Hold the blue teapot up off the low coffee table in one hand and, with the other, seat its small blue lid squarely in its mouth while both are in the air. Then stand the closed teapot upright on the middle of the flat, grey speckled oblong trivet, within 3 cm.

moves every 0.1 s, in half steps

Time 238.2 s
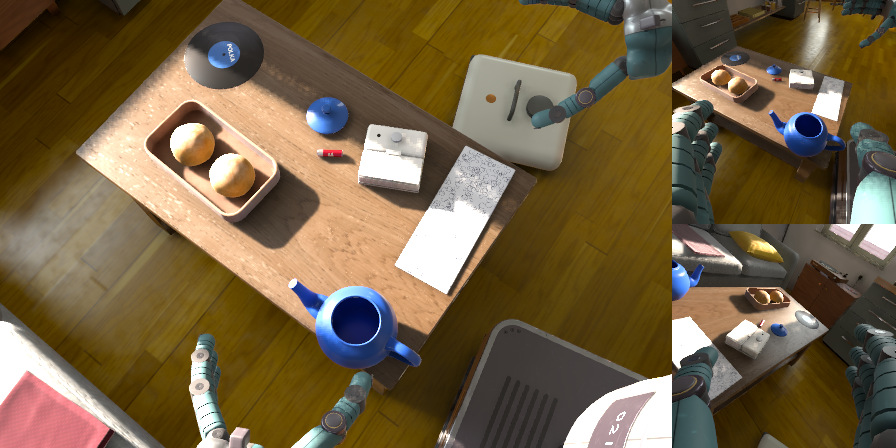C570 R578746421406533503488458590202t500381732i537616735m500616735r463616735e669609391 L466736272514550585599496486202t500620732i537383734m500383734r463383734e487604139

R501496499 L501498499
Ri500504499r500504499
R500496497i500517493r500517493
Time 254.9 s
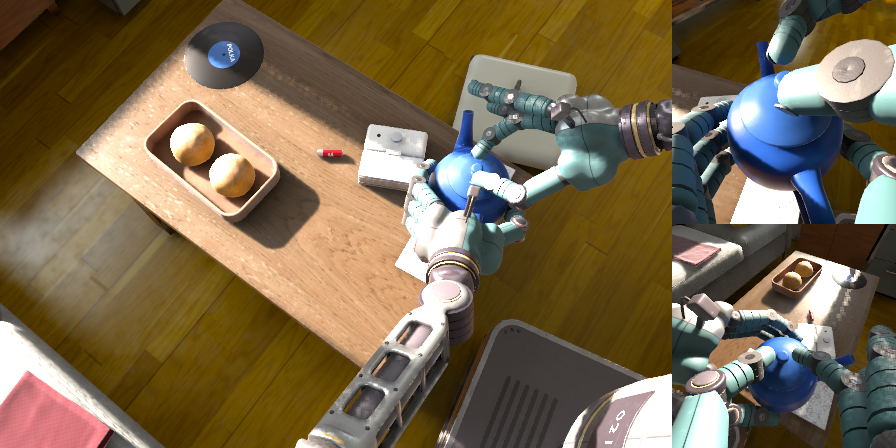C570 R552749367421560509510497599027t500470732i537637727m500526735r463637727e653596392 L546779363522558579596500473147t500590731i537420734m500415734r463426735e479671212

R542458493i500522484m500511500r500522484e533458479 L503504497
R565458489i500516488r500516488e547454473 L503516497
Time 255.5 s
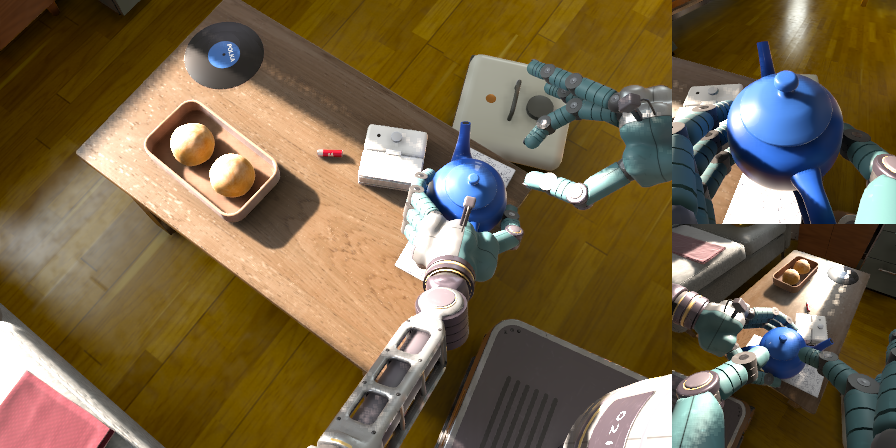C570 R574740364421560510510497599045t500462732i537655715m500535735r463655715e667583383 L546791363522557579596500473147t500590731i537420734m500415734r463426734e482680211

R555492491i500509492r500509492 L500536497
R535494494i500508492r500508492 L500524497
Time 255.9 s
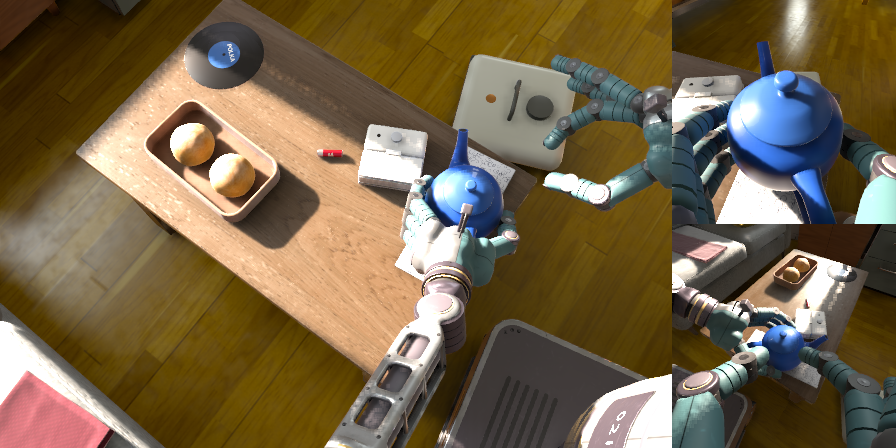C570 R580740364421560510510497599045t500462732i537663707m500535735r463663707e672581380 L546797363522557579596500473147t500590731i537420734m500415734r463426734e485687210

hold
hold
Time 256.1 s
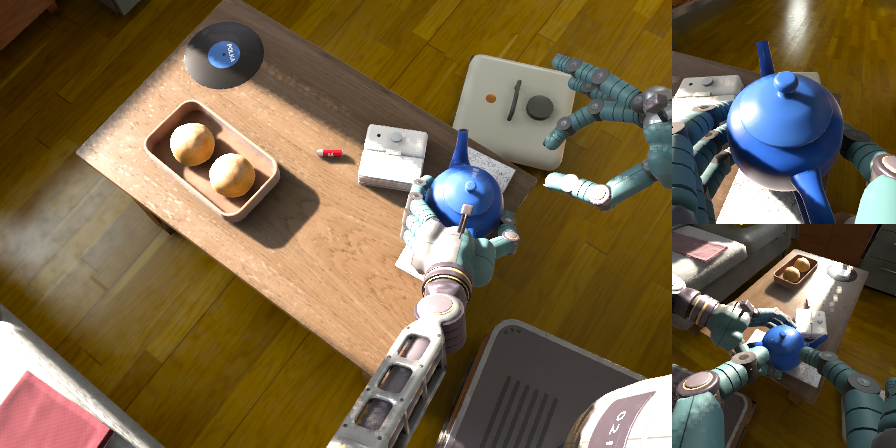C570 R580740364421560509510497599045t500462732i537664706m500535735r463664706e672581380 L546797363522557579596500473147t500590731i537420734m500415734r463426734e486688210

hold
Lt500479502i500512501m500512501r500511500
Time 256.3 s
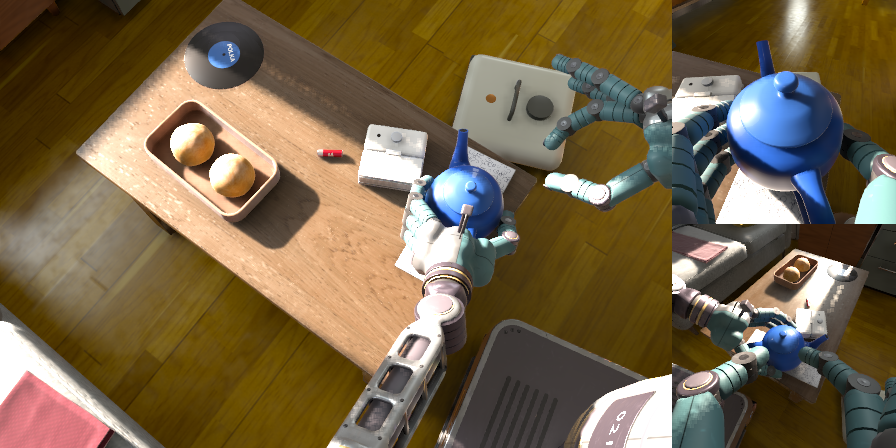C570 R580740364421560509510497599045t500462732i537664706m500535735r463664706e672581380 L546797363522557579596500473147t500590731i537420734m500415734r463426734e486688210

R501496499 Lt500493501i500504500m500504500r500504500
Lt500501500i500499500m500499500r500499500
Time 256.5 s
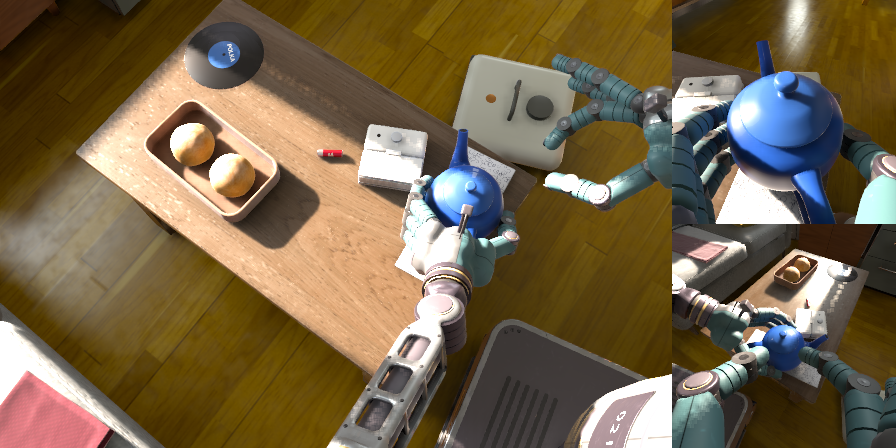C570 R580740364421560509510497600045t500462732i537664706m500535735r463664706e672581380 L546797363522557579596500473149t500591732i537419734m500414734r463425735e486688210

L501496499t500501500i500499500m500499500r500499500
Lt500501500i500498500m500498500r500498500
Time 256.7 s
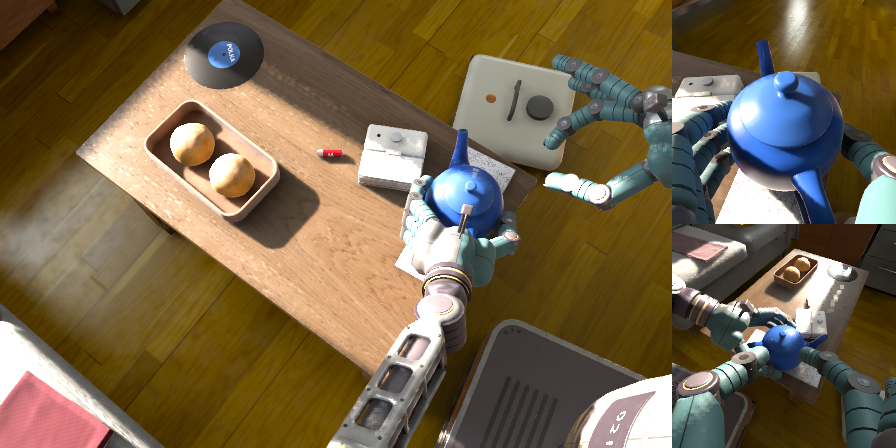C570 R580740364421560509510497600045t500462732i537664706m500535735r463664706e672581380 L546797363522557579596500473151t500593731i537418734m500413734r463424735e486688210

L501494499t500502500i500498500m500498500r500498500
Lt500504500i500494500m500494500r500492500
